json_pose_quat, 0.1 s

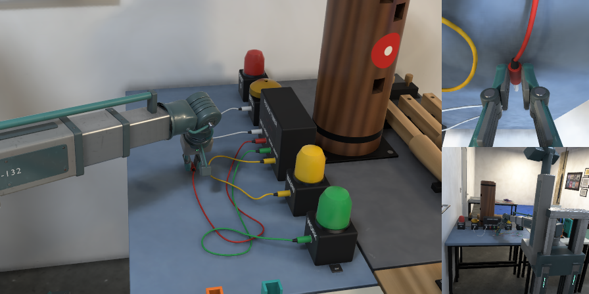R 587 379 30, -6 42 -91, -99 -15 0, 13. Base. Camera 470 -718 792, 15 83 -54, 99 -17 1
{"arm": {"position": [0.587, 0.379, 0.030], "rotation": [0.143, -0.741, 0.636, 0.164], "gripper": 0.013}, "base": [0.000, 0.000, 0.000]}

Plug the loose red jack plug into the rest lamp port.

{"arm": {"position": [0.593, 0.398, 0.072], "rotation": [0.153, -0.698, 0.683, 0.154], "gripper": 0.000}}
